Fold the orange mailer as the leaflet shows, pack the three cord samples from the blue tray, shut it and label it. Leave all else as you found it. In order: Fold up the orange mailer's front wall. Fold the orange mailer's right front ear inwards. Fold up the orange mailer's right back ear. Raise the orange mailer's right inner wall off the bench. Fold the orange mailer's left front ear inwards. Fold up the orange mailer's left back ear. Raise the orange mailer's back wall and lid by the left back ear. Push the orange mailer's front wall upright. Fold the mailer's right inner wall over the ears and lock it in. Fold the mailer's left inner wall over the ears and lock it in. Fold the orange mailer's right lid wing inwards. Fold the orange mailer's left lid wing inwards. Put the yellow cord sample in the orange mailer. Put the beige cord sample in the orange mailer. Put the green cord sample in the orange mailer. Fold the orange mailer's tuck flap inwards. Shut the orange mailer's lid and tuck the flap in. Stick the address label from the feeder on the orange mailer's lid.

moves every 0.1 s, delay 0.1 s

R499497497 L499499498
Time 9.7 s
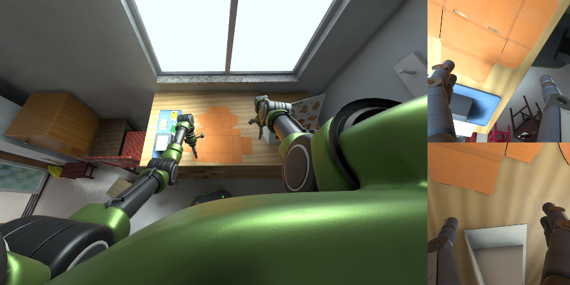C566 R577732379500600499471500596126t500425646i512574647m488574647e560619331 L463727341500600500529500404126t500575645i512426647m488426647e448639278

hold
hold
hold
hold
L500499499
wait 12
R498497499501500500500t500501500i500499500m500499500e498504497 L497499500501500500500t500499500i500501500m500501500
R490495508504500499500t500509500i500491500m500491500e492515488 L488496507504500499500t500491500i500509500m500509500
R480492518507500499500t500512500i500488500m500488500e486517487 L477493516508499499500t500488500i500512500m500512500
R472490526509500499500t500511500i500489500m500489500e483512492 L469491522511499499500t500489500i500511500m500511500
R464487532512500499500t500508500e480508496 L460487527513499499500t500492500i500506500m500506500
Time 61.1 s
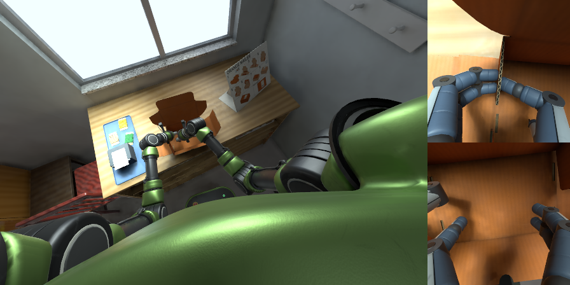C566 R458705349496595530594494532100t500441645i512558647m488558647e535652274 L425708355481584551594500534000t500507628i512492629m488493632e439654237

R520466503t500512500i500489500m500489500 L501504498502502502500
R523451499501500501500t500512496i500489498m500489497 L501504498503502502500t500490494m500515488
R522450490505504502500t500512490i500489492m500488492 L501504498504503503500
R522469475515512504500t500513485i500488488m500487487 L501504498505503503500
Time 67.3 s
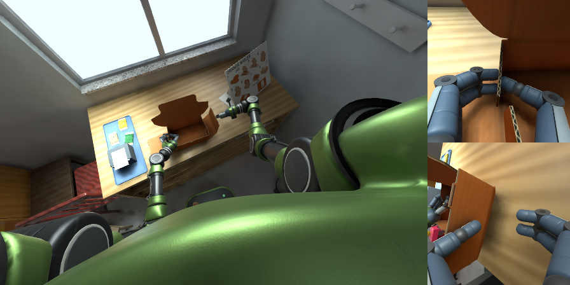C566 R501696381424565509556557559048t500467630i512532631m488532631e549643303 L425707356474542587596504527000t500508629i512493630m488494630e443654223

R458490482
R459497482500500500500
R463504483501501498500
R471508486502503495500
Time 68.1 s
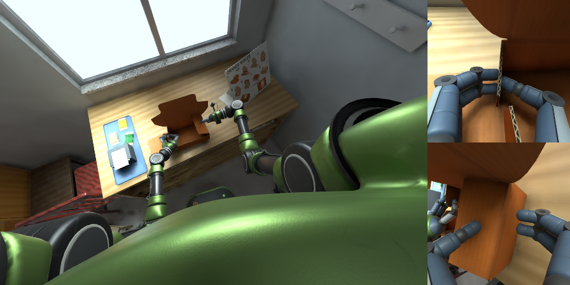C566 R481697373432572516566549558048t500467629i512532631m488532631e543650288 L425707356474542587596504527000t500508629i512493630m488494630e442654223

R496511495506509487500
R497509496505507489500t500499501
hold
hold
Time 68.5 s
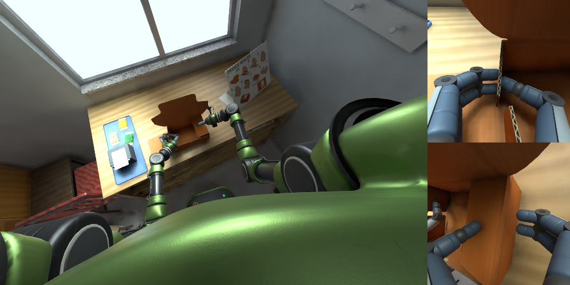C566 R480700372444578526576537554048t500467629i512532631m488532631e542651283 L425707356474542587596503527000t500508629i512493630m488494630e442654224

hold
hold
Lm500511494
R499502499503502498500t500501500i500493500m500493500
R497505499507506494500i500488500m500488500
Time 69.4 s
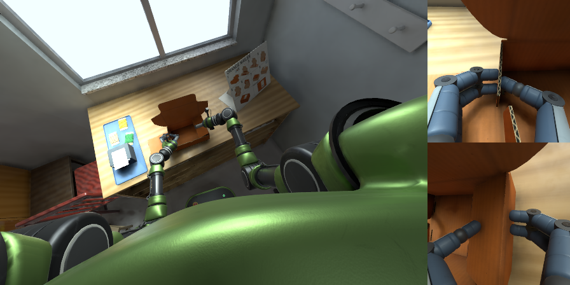C566 R479703372457580541585521549039t500467630i512523631m488523631e542653275 L425707356474542587596503527000t500508629i512493630m488494630e442654224

R500510505513508494500t500506499i500499499m500499499 L501502499i500512490
R501509505511507495500
R501508505509506496500
R501508507507504497500t500503500i500498500m500498500
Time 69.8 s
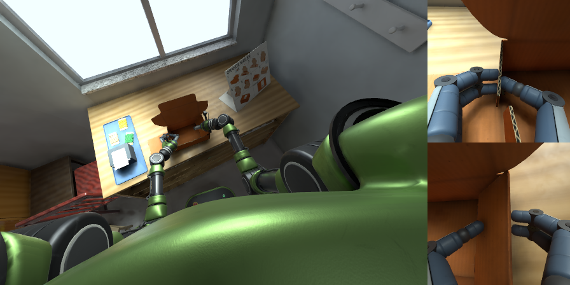C566 R479706374466577554589509544036t500471629i512524630m488524630e543653271 L425707356474542587596503527000t500508629i512493630m488494630e443654224

R500508509505503498500t500503500i500498500m500498500
R499510511503502498500
R498512509501502498500t500503499i500498499m500497499
R499514506t500504499i500497499m500497499
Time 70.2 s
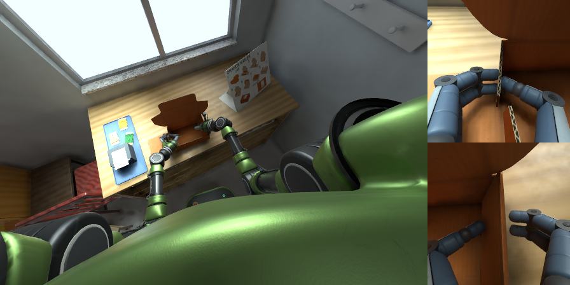C566 R479709378471574560591503540031t500473629i512521630m488521630e542653272 L425707356474543587596503528000t500508629i512493630m488494630e443654224

Rt500505499m500497499
R501498499500500500500t500505499i500497500m500497500 L500499499500500500500
Rm500498500
Rt500505499i500498500m500498500
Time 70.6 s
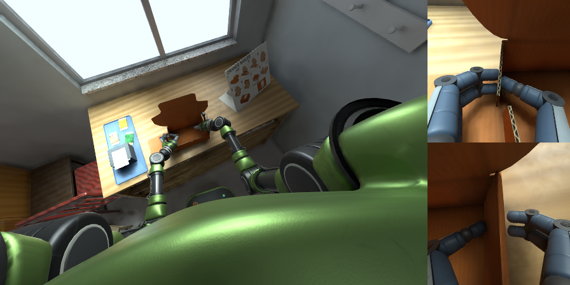C566 R479710379472575560592502540026t500475628i512519629m488519629e542653274 L425707357474544586596503528000t500508629i512493630m488494630e443654225

Rt500505499i500498500m500498500 L501499499
Ri500498500m500497500
Ri500498500
R501502499501500501500t500505498i500497499m500497499 L501500498503501501500t500491494i500509492m500508496
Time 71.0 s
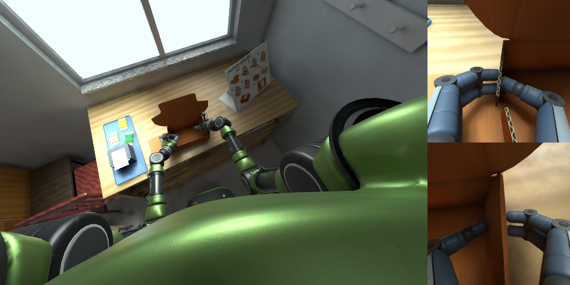C566 R479710378472575560592503540024t500477628i512518629m488518630e542653272 L425707356474544586596503528000t500508629i512494630m488494630e443654223

R501508500502500501500 L502500497506501503500t500492496i500508493m500507497
R501513500t500505499 L502500496507501504500t500494497i500507494m500506498
R501518499m500497499 Lt500495497m500505498
R502520499t500504499 Lt500495497i500506495
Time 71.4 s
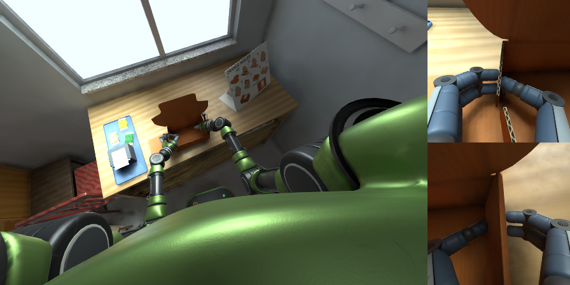C566 R479711379472574561592503539021t500478628i512516629m488517629e542653274 L425707356473541587596504528000t500508630i512493630m488494630e443654224

R502519500t500504499i500498500 Lm500504498
Rt500504499i500497500m500497500 Lt500495497
Lm500503499
Rt500503499m500497500 Lt500495498i500505496
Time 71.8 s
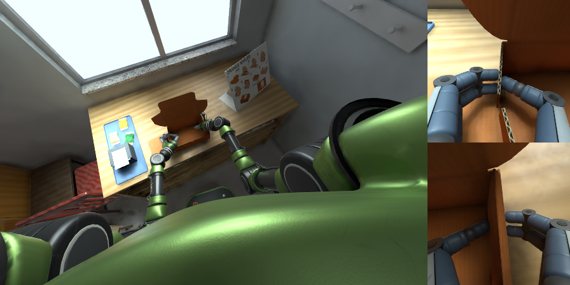C566 R479712380475576560593501538018t500481628i512515629m488516629e542653276 L425707356473541587596504528000t500509630i512493629m488494630e443654225

Rt500503499i500497499m500496499
Rt500503499
Rt500504499 Lt500495497
R501513500t500508496i500494498m500493497
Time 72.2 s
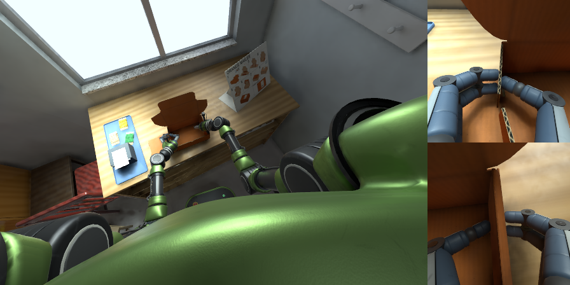C566 R479712380475576560593501537016t500482628i512515629m488515630e541653275 L425707356473541587596504528000t500509630i512493629m488494630e443654225

R502510500504498503500t500513493i500490496m500489495
R502507500t500512492i500490495
R502504500504497505500t500512492i500489495m500488494
R502502500503495507500t500512493i500489495m500488495
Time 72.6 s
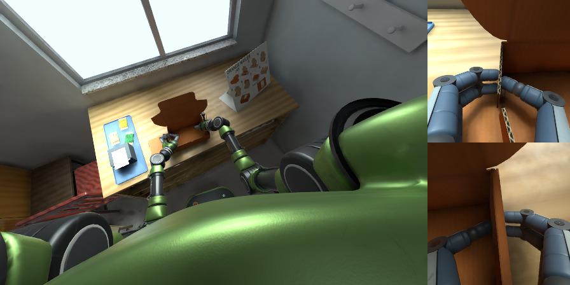C566 R479711379477577560593500537011t500485627i512513629m488514629e542653274 L426707356473541587596504528000t500509630i512493629m488494630e443654224

R503501500502493509500
R503500500502492509500
R503501501501492509500 Li500504497
R502502501502494507500t500512492i500488494m500487493
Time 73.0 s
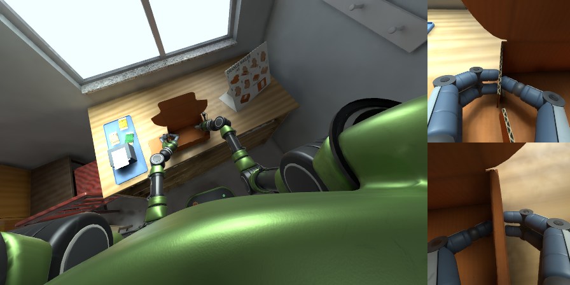C566 R479711379471576558592504540010t500485627i512513630m488513630e542653275 L426706356473540587596504528000t500509630i512493629m488494630e443654223

R502502501504499503500
R501502500505502498500
R500502499505505496500t500514491i500491496m500490496
R500503499505506495500
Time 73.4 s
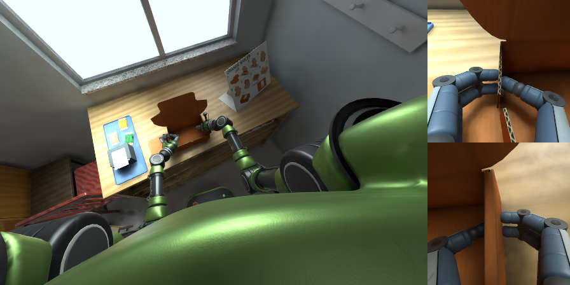C566 R480711379470575559591504541006t500486627i512509628m488509629e542653274 L425706355473540587596504528000t500509630i512493629m488494630e443654223

R499505498504506496500
R499507498505506496500
R498509499505506496500t500514491i500493497
R498509498
